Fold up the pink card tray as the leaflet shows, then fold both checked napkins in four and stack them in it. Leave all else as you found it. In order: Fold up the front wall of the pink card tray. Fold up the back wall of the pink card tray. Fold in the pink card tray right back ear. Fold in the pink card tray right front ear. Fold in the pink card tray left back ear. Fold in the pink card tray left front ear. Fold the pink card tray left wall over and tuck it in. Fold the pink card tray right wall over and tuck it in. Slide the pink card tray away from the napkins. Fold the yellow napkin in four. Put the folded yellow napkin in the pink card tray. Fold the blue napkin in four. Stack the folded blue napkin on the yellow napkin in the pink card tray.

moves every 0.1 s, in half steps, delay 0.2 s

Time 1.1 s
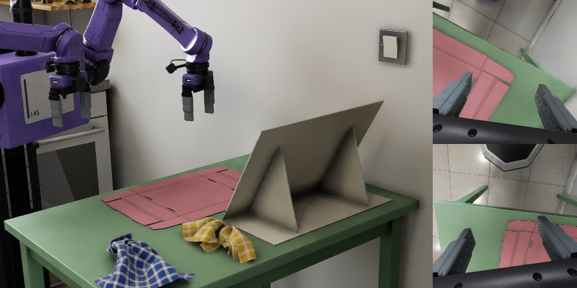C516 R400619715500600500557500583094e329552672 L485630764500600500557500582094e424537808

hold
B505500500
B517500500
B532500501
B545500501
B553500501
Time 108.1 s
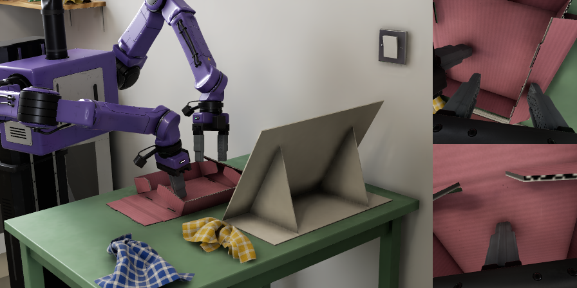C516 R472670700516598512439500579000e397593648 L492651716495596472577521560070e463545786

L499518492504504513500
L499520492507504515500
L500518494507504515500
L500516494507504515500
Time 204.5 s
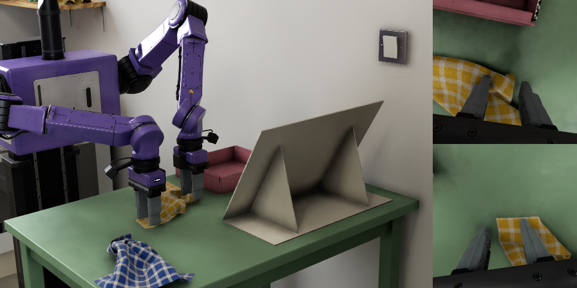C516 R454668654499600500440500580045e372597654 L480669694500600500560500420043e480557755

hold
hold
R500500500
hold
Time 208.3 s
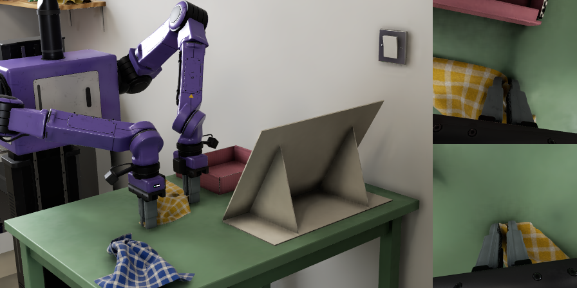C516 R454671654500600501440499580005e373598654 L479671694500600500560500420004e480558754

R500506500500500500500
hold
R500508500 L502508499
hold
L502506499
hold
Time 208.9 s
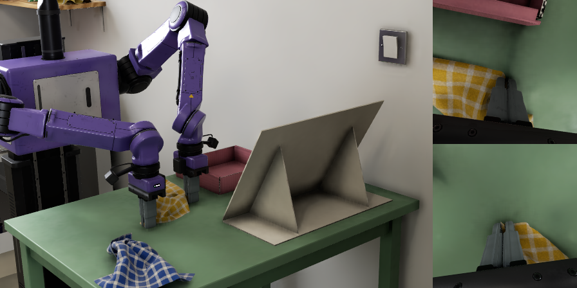C516 R454671654500600500440500580005e372598654 L480671694500600500560500420004e480558754

hold
hold
L502508499
hold
L502506499
hold
hold
hold
hold
L502508499
hold
L502506499
hold
hold
hold
L502508499
hold
L502506499
hold
hold
hold
hold
L502508499
hold
L502506499
hold
hold
hold
hold
L502508499
hold
L502506499
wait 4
L502508499
hold
L502506499
hold
hold
hold
L502508499
hold
hold
R499502498 L502504499
R499496498 L501498497
R497478497 L501482496
R495458497500500500495 L500466494
R493444498 L497450492499500498500
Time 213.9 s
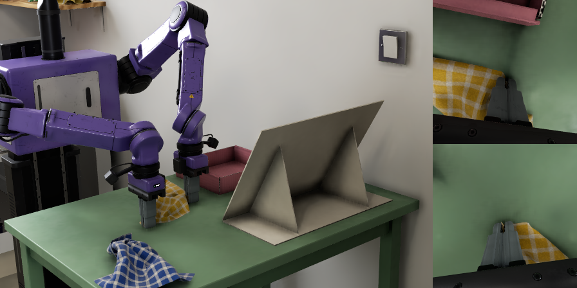C516 R454670653499600500440499580003e372597654 L480670694499600500560500420004e480557755

R491440499 L497444491
R492434496e484472497 L498440488
R491428491 L501438483
R490420489 L501430477
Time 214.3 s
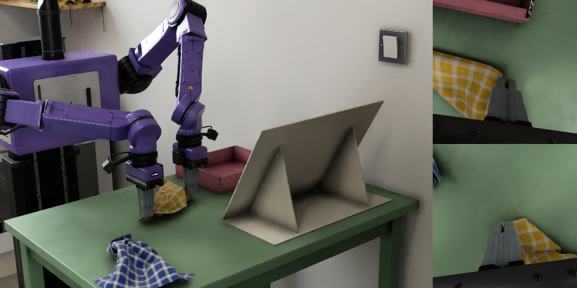C516 R453661653500600500440500580002e370591653 L479662692500600500560500420003e478553758

R487412485 L499424471
R485408486e482458502 L500418468
R485406486e484460503 L499418466500500500495
R487408485e487462506 L499418466
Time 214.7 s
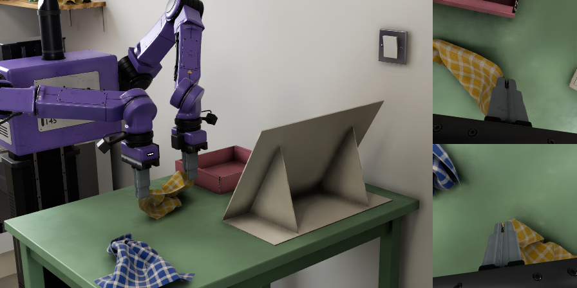C516 R451646651500600500440500580002e367584653 L480649688500600500560500420003e476550760

R487410485e491460509 L500418468
R487408485e491460511 L500418468
R487406485e492458513 L500418468
R484406484e494460515 L498420469
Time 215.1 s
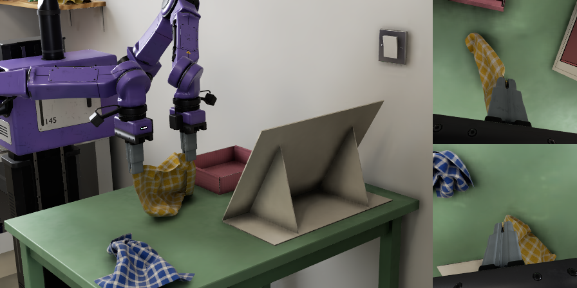C516 R448630648500600500440500580002e365577654 L480635682500600500560500420003e473548760

R484408484e497462516 L500422468
R487410485e500464519 L500422468
R487408485e503464522 L500420468
R487410485 L501422470
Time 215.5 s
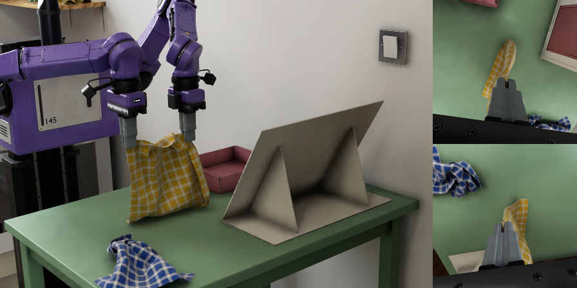C516 R446613645500600500440500580002e364570657 L479620676500600500560500420003e470547758

R487414485 L499428473
R490434489 L499446479
R494458494 L500468487
L500486494
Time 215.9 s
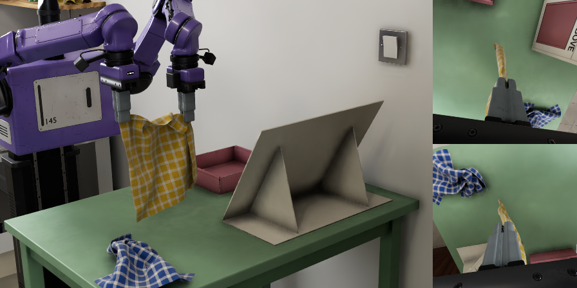C516 R444598643500600500440500580002e365564662 L480607671500600500560500420003e467547754

R500494500
hold
hold
hold
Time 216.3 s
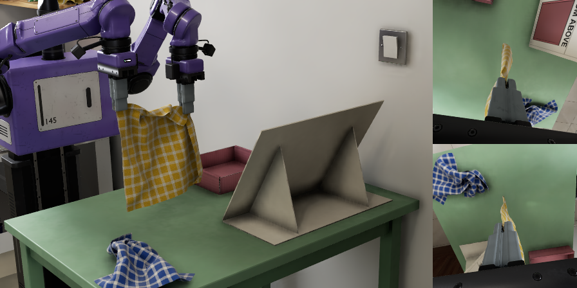C516 R443594642500600500440499580002e365563663 L480604670500600500560500420003e466547753

hold
hold
hold
hold
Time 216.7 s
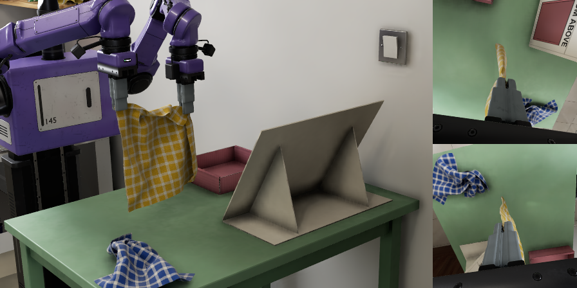C516 R443594642500600500440500580002e365563663 L480604670500600500560500420003e466547753

hold
hold
hold
hold
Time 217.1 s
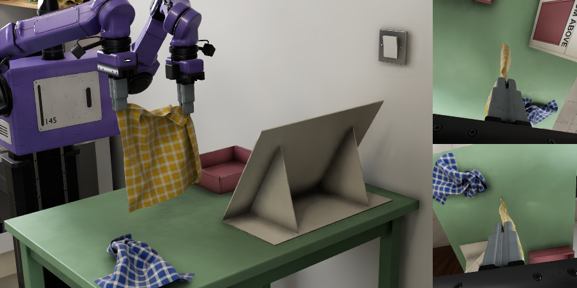C516 R443594642500600500440500580002e365563663 L480604670500600500560500420003e466547753

hold
hold
hold
hold
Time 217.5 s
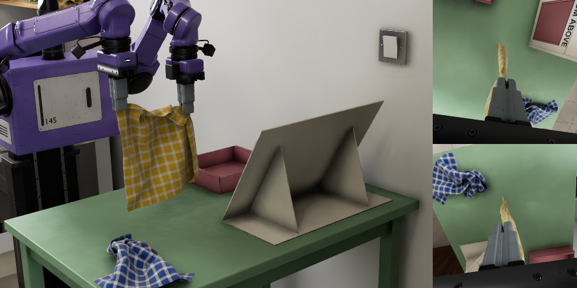C516 R443594642500600500440500580002e365563662 L480604670500600500560500420003e466547753

hold
hold
hold
hold
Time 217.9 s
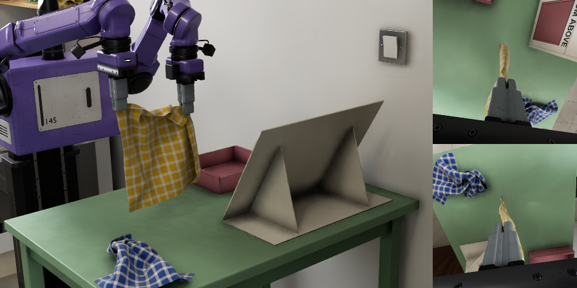C516 R443594642500600500440500580002e365563662 L480604670500600500560500420003e466547753

hold
hold
hold
hold
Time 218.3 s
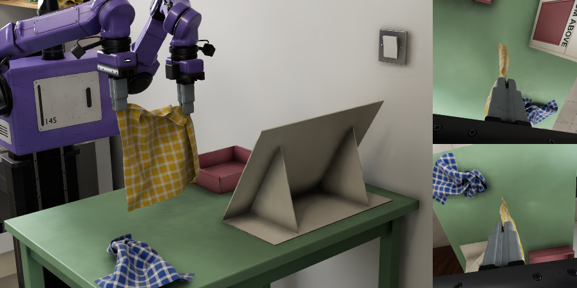C516 R443594642500600500440500580002e365563662 L480604670500600500560500420003e466547753

hold
hold
hold
hold
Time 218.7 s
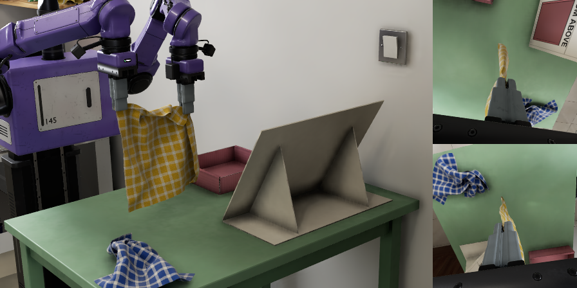C516 R443594642500600500440500580002e365563662 L480604670500600500560500420003e466547753

hold
R502502499 L502502499
R503506497 L506506500
R511512494 L514512497
R516518491 L522518497
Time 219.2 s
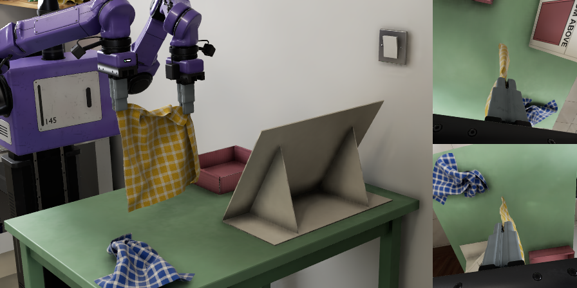C516 R443594642500600500440500580002e366563663 L480604670500600500560500420003e466548753

R520524489 L528522495
R520526489 L530524496
R516528492 L527526497
R513532496 L521530499
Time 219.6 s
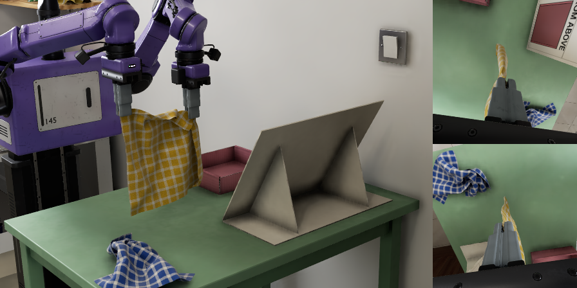C516 R446598640499600500440499580002e369566663 L484608669500600500560500420003e468550752

R505540503e492520484 L510538505
R497548509 L499548511
R491554516 L492554515
R485556520 L489554516
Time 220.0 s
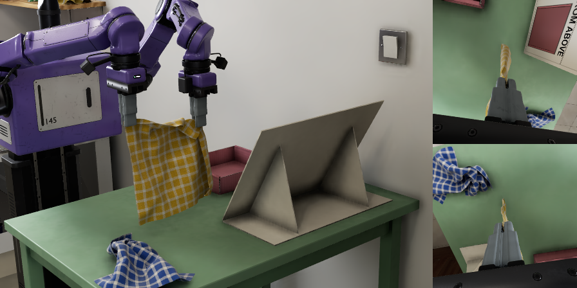C516 R448605640499600500440500580002e369569661 L487615670500600500560500420003e470551752

R479554526 L482552523
R475552534 L478550530
R471550539e458514476 L473546539e509490527
R466550545e458516476 L470546542e508490529
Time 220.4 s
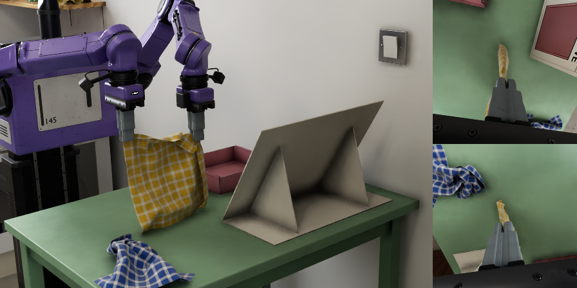C516 R445615645500600500440500580002e362571656 L484624674500600500560500420003e472550755

R465550547 L466546545e505488528
R465552547 L468546544e502488525
R465552547 L466546545e501488521
R463552548 L468546544e500490519
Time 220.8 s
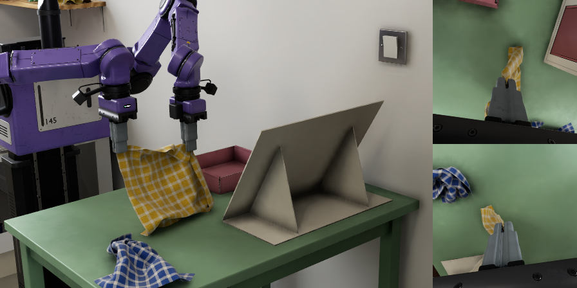C516 R438625654500600500440500580002e355573652 L478634682501600500560499420003e473548760

R465550547 L468544542e499490515
R465550547 L470544542e498492513
R467550547 L469544540e499494511
R465552546 L471544539
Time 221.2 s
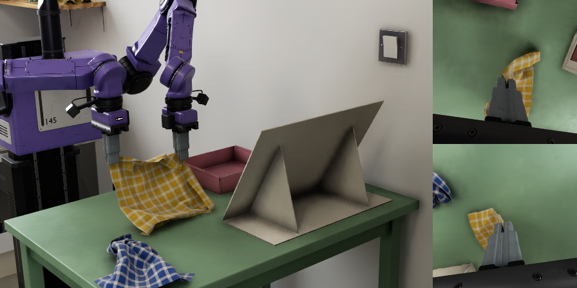C516 R433633661500600500440500580002e349576650 L473641689500600500560499420003e472546763

R465552546 L471542539
R465552546 L471542539
R465552547 L471544539
R465552547e487520492 L471544539
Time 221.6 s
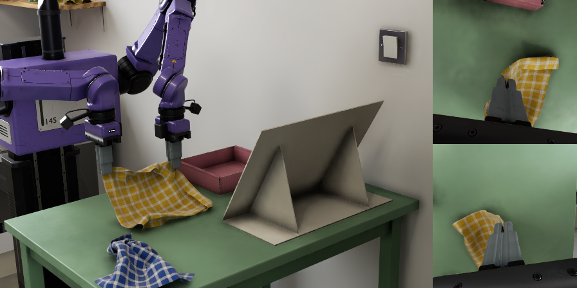C516 R426643670500600500440500580002e346578648 L467649697500600500560499420003e472545764

R465550547 L473542539
R466548545 L474540536
R468546542 L473538534
R468546542 L473536534
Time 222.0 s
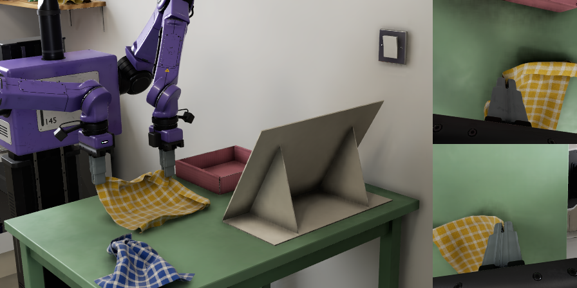C516 R420651677500600500440500580002e344581647 L463656702500600500560500420003e470544764

R470544542e498518494 L475532534
R470544542e498518494 L477532533
R470542542e500522494 L477530533
R471542539e503520495 L477530531
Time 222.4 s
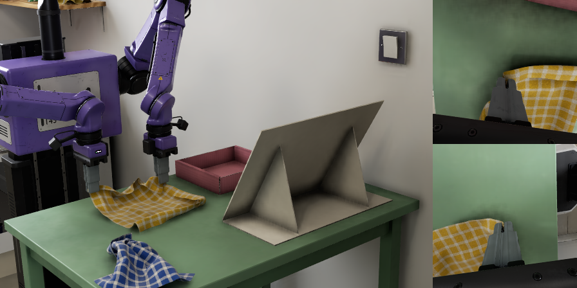C516 R415659685500600500440500580002e343584646 L458662708500600500560500420003e468543762

R474534536 L478524528
R477528531 L481522525
R478524528 L483518525
R482520527 L484516522
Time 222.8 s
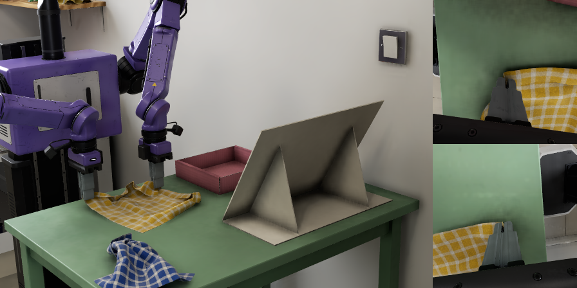C516 R410666691500600500440500580002e344586646 L455667713500600500560500420003e465543760

R485514520 L489510516
R490508514 L491508511
R496504506
hold
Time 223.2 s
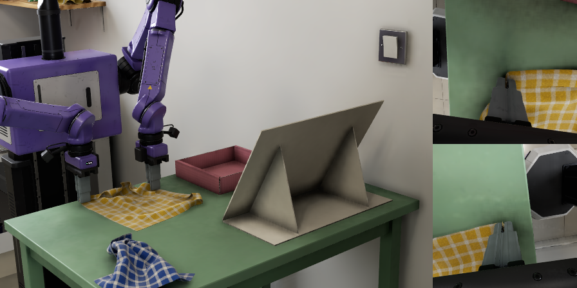C516 R407669695500600500440500580002e345587646 L452669717501600500560499420003e463542759

hold
hold
L500500500500500500519
hold
hold
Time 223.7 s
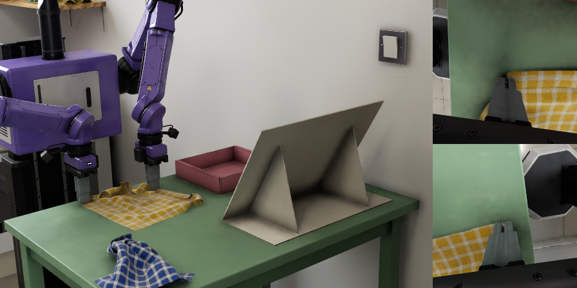C516 R407669695500600500440500580002e345587646 L452669717500600500560500420008e463542759

hold
L500500500500500500524
hold
L500492500500500500504
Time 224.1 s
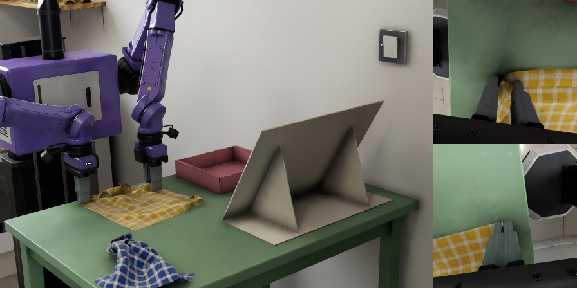C516 R407669695500600500440500580002e345587646 L452669717500600500560500420046e463542758

L500482500
L503466503
L509448508
L517436513500500500496
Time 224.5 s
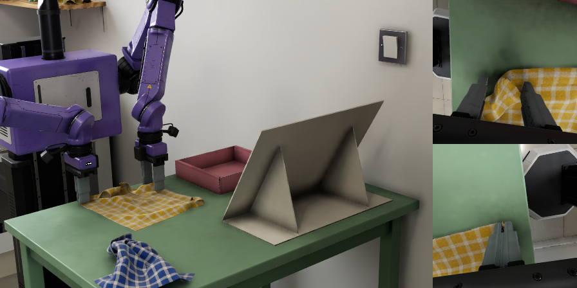C516 R407669695500600500440500580002e345587646 L452667717500600500560499420050e463541761

L522434516
L523444518502500499496
L520460515
L512476511
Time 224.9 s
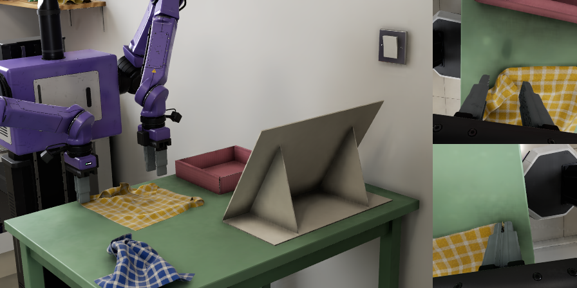C516 R407669695500600500440500580002e345587646 L456656719501600499560499420045e466538774

hold
L503496501
hold
hold
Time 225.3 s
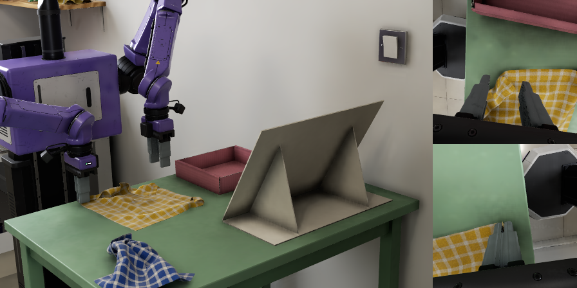C516 R407669695500600500440500580002e345587646 L457653721501600500560500420045e466537778

hold
L499500496500504500500
L498500488500510500500
L496500474500520500500e518514485
L493500460500530500500
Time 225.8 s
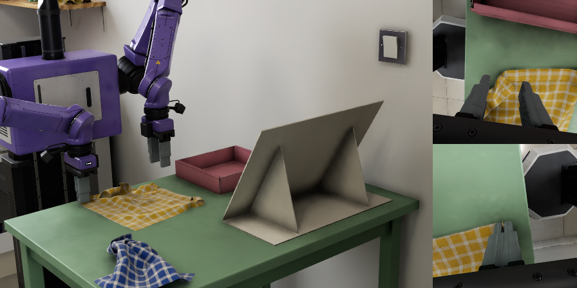C516 R407669695500600500440500580002e345587646 L457653720501600500558500419045e467537778

L492500450500540500500
L490500444500544500500
L490500444498544501500
L490500444498544501500
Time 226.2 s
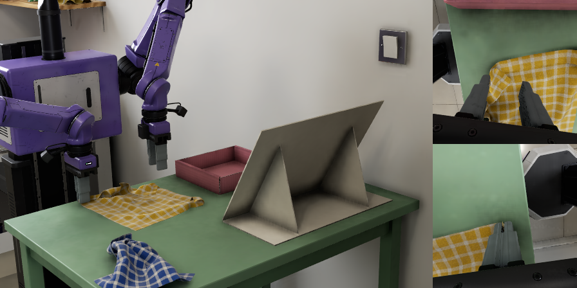C516 R407669695500600500440500580002e345587646 L456653712501600500539500408045e471541772

L490500444498544501500
L490500444500544500500
L490500444500544500500
L489500442500544500500
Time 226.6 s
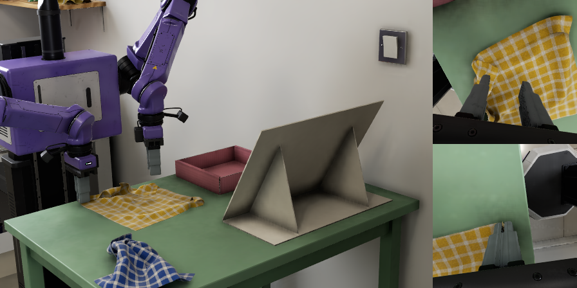C516 R407669695500600500440500580002e345587646 L454653702500600500513500401045e474546765

L490500444498544501500
L490500444498544501500
L492500444500544500500
L492500444500544500500
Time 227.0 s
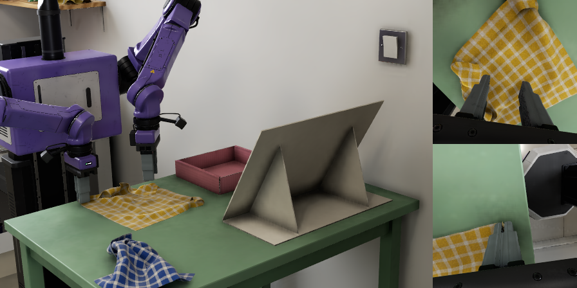C516 R407669695500600500440500580002e345587646 L452653692500600500486500401045e476551758

L489500442500544500500
L489500442498544501500
L490500444498544501500
L491500446498544501500
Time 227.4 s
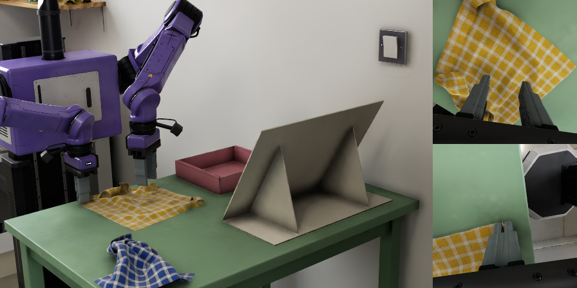C516 R407669695500600500440500580002e345587646 L451653682500600500459500409045e476557750

L491500446498544501500
L490500444500544500500
L490500444500544500500
L490502444500542500500
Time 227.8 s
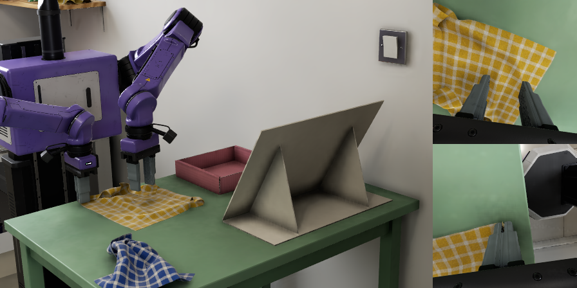C516 R407669695500600500440500580002e345587646 L449653672500600500436500423045e476563744

L491508448498532501500
L492514452498522501500
L494520456e485538467
L492522456e483538468
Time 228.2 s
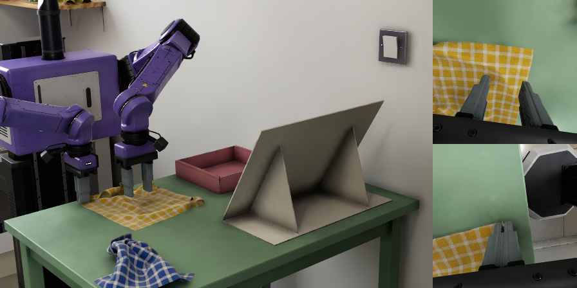C516 R407669695500600500440500580002e345587646 L447654663500600501421500439045e473570737

L492524458
L494524462
L495518472
L496512482
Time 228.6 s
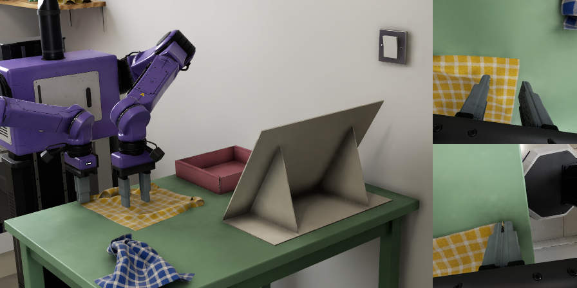C516 R407669695500600500440500580002e345587646 L446658655499600500420500440045e470576731

hold
hold
hold
L500504500499498498500
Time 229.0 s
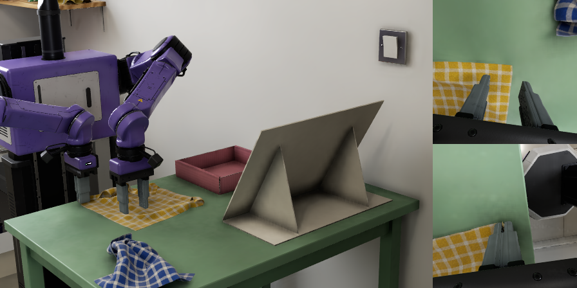C516 R407669695500600500440500580002e345587646 L446660653499600500420500440045e468578730

L499510498499496498500
L499524496499488498500
L498534494500482500500
L498538494500482500500
L499536496500488500500
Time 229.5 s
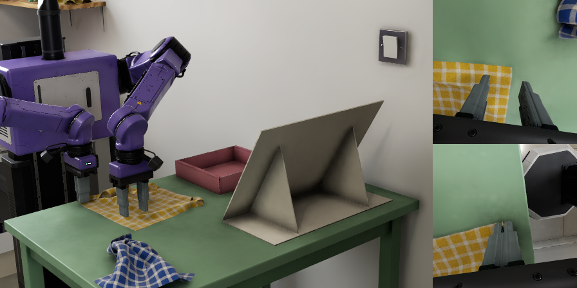C516 R407669695500600500440500580002e345587646 L445664652500600500425500434045e467580728

L497532499
L498528501
L500518500498498501500
L500512500
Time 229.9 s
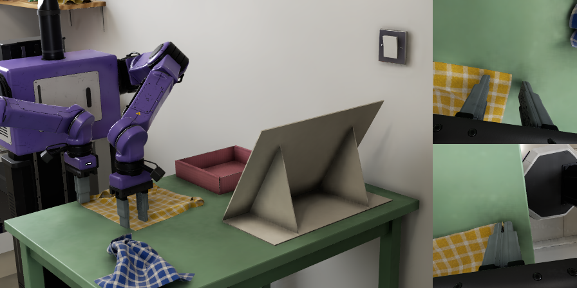C516 R407669695500600500440500580002e345587646 L445669652500600500427500431045e466583727

hold
hold
hold
L500500500
